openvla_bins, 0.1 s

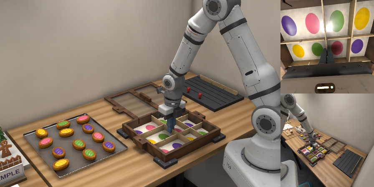R 127 148 1542, -1 89 46, 79 -27 55, 2. Base. Camera 869, 1 -89 -46

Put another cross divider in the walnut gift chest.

128 129 128 128 128 128 0 128 128 128
